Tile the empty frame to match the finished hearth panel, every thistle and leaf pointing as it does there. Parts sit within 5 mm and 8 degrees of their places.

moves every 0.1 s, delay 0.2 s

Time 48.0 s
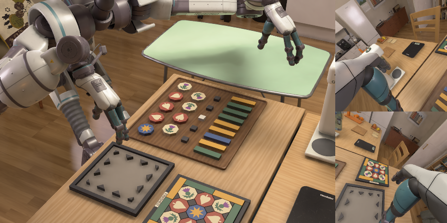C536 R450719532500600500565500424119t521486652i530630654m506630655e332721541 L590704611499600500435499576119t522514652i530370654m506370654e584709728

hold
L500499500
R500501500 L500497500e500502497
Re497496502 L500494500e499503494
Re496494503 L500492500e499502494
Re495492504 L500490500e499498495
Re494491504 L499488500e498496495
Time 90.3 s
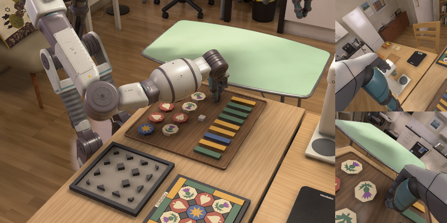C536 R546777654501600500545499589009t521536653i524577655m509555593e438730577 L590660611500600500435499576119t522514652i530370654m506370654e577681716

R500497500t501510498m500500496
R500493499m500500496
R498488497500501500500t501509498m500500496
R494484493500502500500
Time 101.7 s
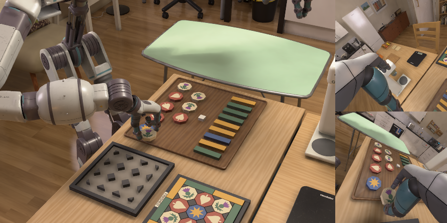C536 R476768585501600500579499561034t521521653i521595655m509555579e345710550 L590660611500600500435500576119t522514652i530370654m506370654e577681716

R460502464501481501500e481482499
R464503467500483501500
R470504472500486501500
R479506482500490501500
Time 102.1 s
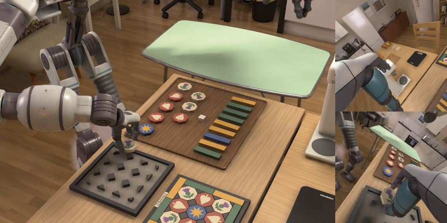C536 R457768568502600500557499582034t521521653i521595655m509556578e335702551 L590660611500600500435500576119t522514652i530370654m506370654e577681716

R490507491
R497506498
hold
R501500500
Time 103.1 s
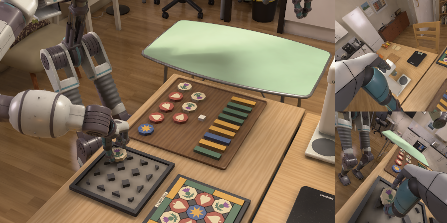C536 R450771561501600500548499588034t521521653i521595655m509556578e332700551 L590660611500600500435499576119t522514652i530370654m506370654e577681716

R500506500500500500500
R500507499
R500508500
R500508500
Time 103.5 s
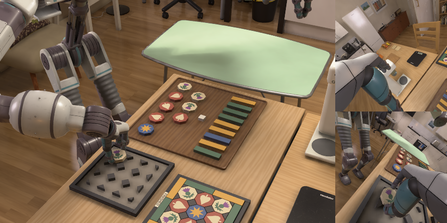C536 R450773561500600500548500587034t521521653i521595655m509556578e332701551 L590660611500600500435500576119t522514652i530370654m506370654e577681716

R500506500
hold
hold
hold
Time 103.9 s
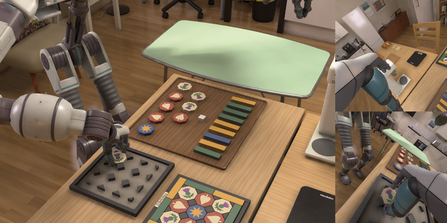C536 R450776561500600500548500588034t521521653i521595655m509556578e333702552 L590660611500600500435499576119t522514652i530370654m506370654e577681716

Rt501505499i501495499
Rt501500500i500499500
Rt500499500i500501500
hold
Rt500499500i500501500
Rt500499500i500501500
Rt500495500i500505500m500500501
Rm500499506
Rt500497500i500503500m500498509
Rm500498509
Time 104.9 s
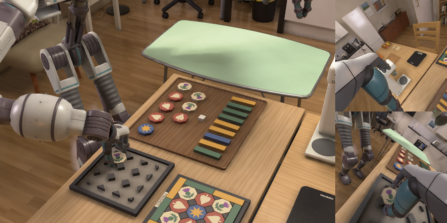C536 R450776561500600500548500588038t521518653i521597655m509556578e333702552 L590660611500600500435499576119t522514652i530370654m506370654e577681716

Rm500500507
Rm500500505
hold
Rm500500502
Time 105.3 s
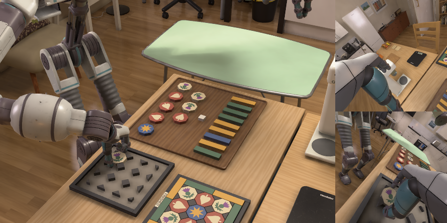C536 R450776561500600500548500588042t521515653i521601655m509554589e333702552 L590660611500600500435499576119t522514652i530370654m506370654e577681716

hold
R500499500
R500496500
R502491502
R504487505500502500500
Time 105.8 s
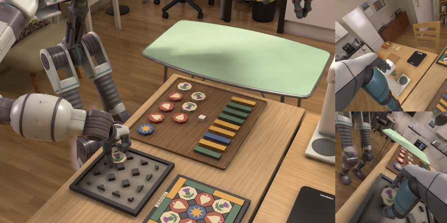C536 R450776561500600500548500588043t521515653i521601655m509554593e333702552 L590660611500600500435499576119t522514652i530370654m506370654e577681716

R512486514500504500500
R524489527500508500500e510502497
R532493537500511500500e517507497
R535496540500512500500e519512498
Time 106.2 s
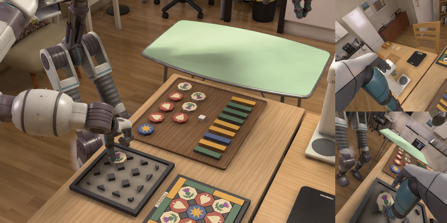C536 R453771566500600500552500585043t521514653i521601655m509554593e333702551 L590660611500600500435499576119t522514652i530370654m506370654e577681716

R535500542500511499500e522517499
R535500542500511499500e524518499
R535500542500512499500
R535500541500512499500
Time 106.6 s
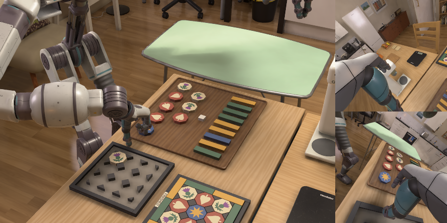C536 R468770583500600499566501575043t521515653i521601655m509554593e342706550 L591660611500600500435499576119t522514652i530370654m506370654e577681716

R535500541501512499500
R536500542501512499500
R535500542500512499500
R535500542499512499500
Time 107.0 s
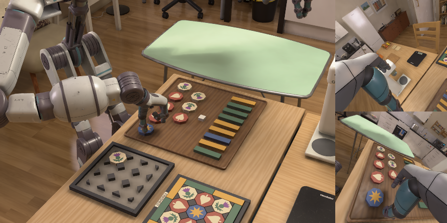C536 R483769600500600500578500562043t521515653i521601655m509554593e355716551 L590660611500600500435499576119t522514652i530370654m506370654e577681716

R535500542500512499500
R536501542500512499500e543527517
R535501541500512499500
R535501541499512499500
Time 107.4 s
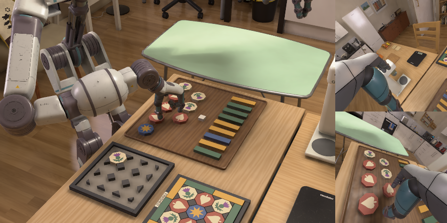C536 R499769618500600501588500548043t521515653i521601655m509554593e372727555 L590660611500600500435499576119t522514652i530370654m506370654e577681716

R532502538499511499500
R528502533500509499500
R519504523500506499500
R509506511499503500500
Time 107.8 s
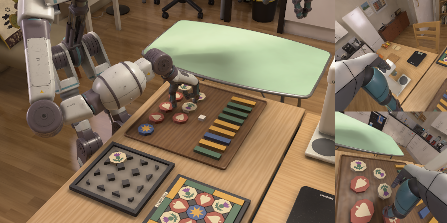C536 R513770634500600501595499532043t521515653i521601655m509554593e391739565 L591660611500600500435499576119t522514652i530370654m506370654e577681716

R502505503
hold
hold
hold
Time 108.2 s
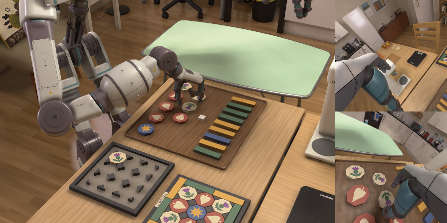C536 R517771639500600500596500528043t521515653i521601655m509554593e398743571 L590660611500600500435499576119t522514652i530370654m506370654e577681716

hold
R500507500500501500500
R499513500
R499515501
R500513500500500499500
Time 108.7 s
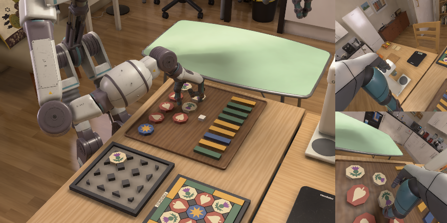C536 R517772639500600500596500528043t521515653i521601655m509554593e397743571 L590660611500600500435500576119t522514652i530370654m506370654e577681716

R500508500
R500503500
hold
hold
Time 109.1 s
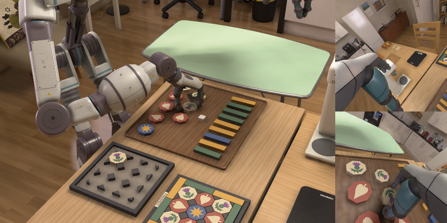C536 R516778639501600500596499528043t521515653i521601655m509554593e395745573 L590660611500600500435499576119t522514652i530370654m506370654e577681716

R500500500t500502500i500498500
Rt500505500i500495500
hold
Rt500504500i500495500
Rt500504500i501495500
Rt500499500i500499500
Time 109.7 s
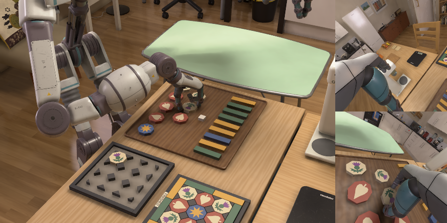C536 R517778639501600500596499528036t521519653i521597655m509554593e395745573 L590660611500600500435499576119t522514652i530370654m506370654e577681716

Rt500503500i500496500m500500499
Rt501507499i501493499m500500496
Rt501510499i501491499
R500497500m500500496
R500494500t501511499i501490499m500500496
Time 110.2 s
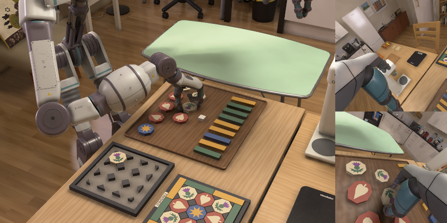C536 R517778639501600500596499528035t521519653i521594655m509554591e395745573 L590660611500600500435499576119t522514652i530370654m506370654e577681716

R499488498m500500496e502494494
R495484494500501500500m500500496e499492491
R487482482500504500500t500510499m500500496e487491488
R479484472500506500500e473490486
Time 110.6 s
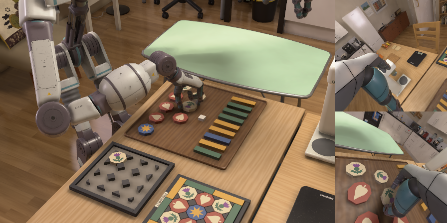C536 R516775639501600500596499528034t522520653i521594655m509555586e396744572 L590660611500600500435499576119t522514652i530370654m506370654e577681716

R472489463500508500500m500500496e462488484
R468494459500509501500
R467498458501509501500
R468499458500509500500m500501499
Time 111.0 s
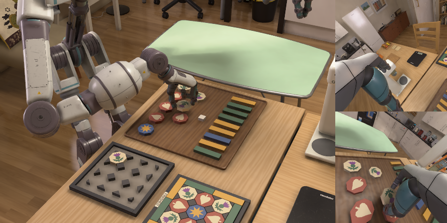C536 R508769628502600500598498520034t521520653i521594655m509555581e385740566 L591660611500600500435500576119t522514652i530370654m506370654e577681716

R468500457500509500500
R467500457500509501500
R467500457500509501500e453477492
R467500458499509500500e454475494
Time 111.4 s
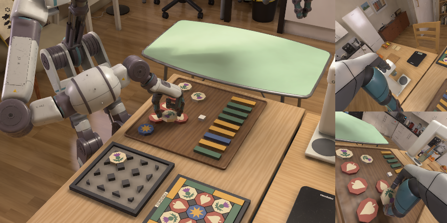C536 R494768610501600501600499506034t521520653i521594655m509555579e364734561 L590660611500600500435500576119t522514652i530370654m506370654e577681716

R468500457500509500500e454474496
R467501458500509500500e456474499
R468500457500509500500e458472499
R467500458500509501500e460471500
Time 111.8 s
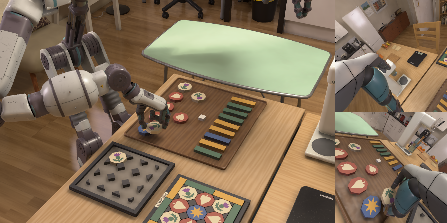C536 R480768592501600501600499493034t521520653i521594655m509556579e343724559 L590660611500600500435500576119t522514652i530370654m506370654e577681716

R467500457499509501500e462470502
R467500457499509500500e464469503
R467500458500509500500e466469504
R468500458500509501500e470469504
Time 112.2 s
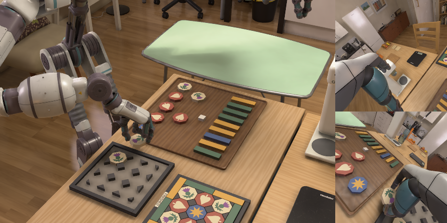C536 R466768573501600500598499480034t521520653i521594655m509556579e326711559 L590660611500600500435500576119t522514652i530370654m506370654e577681716

R468499457500509500500
R467501457500510500500
R467501458499510500500
R469502460499509501500
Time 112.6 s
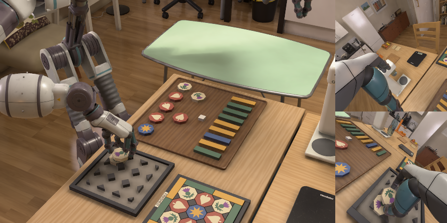C536 R452768555501600500594499467034t521520653i521594655m509556579e312698561 L590660611500600500435500576119t522514652i530370654m506370654e577681716

R474503465500507500500
R479506473500505500500
R488507485500503500500
R496506495
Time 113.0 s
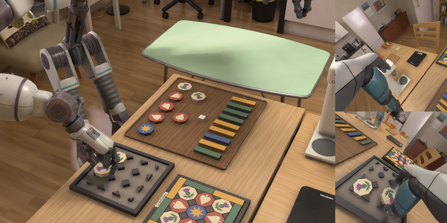C536 R439769538501600500589499455034t521520653i521594655m509556579e304687564 L590660611500600500435500576119t522514652i530370654m506370654e577681716

hold
R501501501
hold
hold
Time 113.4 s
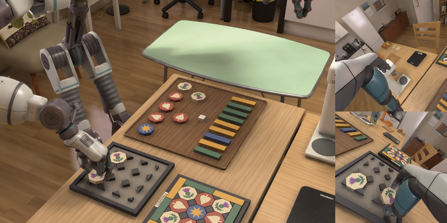C536 R436772535501600500588499452034t521520653i521594655m509556579e303686565 L590660611500600500435499576119t522514652i530370654m506370654e577681716

R500501501
R500502501499501501500
R500503501
R500504500
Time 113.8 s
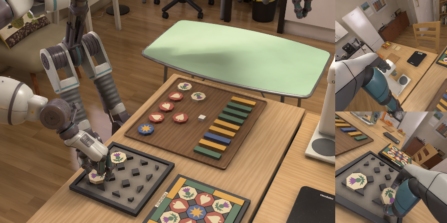C536 R436772535501600500588499452034t521520653i521594655m509556579e303686565 L590660611500600500435499576119t522514652i530370654m506370654e577681716

R499506500
R499508500
R500508500
R500507500
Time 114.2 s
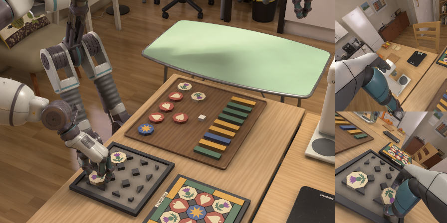C536 R436774535500600499587500452034t521520653i521594655m509556579e303687565 L590660611500600500435499576119t522514652i530370654m506370654e577681716

hold
hold
hold
Rt501508499i501493499
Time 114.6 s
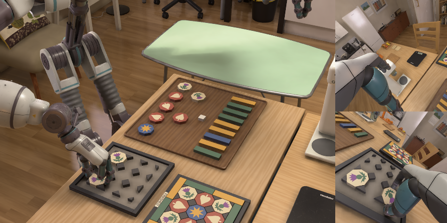C536 R436776535500600499587500452034t521520653i521594655m509556579e303689565 L590660611500600500435499576119t522514652i530370654m506370654e577681716

Rt500503500i500498500
Rt500499500i500501500
hold
Rt500499500
Rt500499500i500501500
Rt500497500i500503500
Rt500495500i500506500m500499504
Rt500497500i500504500m500500507
Rt500499500m500500507
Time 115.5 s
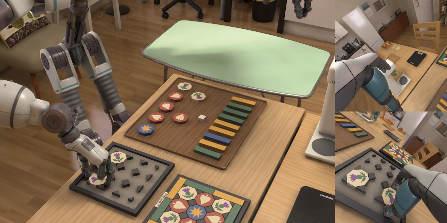C536 R436776535500600499587500452039t521517653i521598655m509555579e303689565 L590660611500600500435499576119t522514652i530370654m506370654e577681716

Rm500500508
Rm500500506
Rm500499505
hold
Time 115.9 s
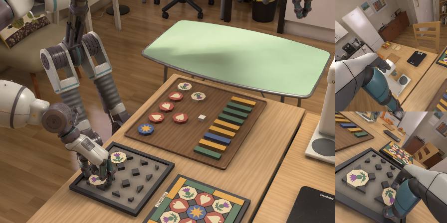C536 R436776535500600499587500452043t521514653i521601655m509555589e303689565 L590660611500600500435499576119t522514652i530370654m506370654e577681716

hold
R500498500
R501494501
R502489503
R505486509500499500500
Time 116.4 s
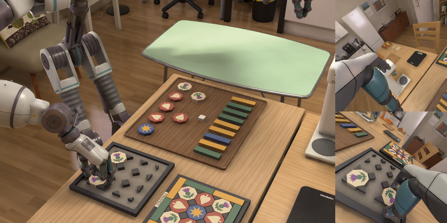C536 R436776535500600499587500452042t521515653i521601655m509554592e303689565 L590660611500600500435499576119t522514652i530370654m506370654e577681716

R513487523500496500500
R521490538501494500500e509509495
R525495545501493500500e513517495
R526497547500492500500
